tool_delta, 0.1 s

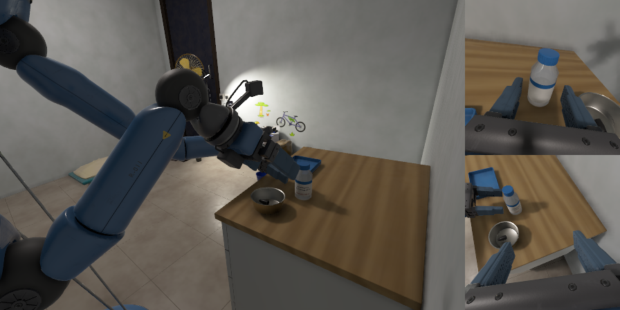R 62 195 424, 62 71 34, 60 -15 -79, 94. L 154 324 640, 63 25 -74, -76 0 -65, 62. Camera 386, -3 36 93, 100 8 0

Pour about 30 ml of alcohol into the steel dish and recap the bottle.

R500500500 L493501535500500500500
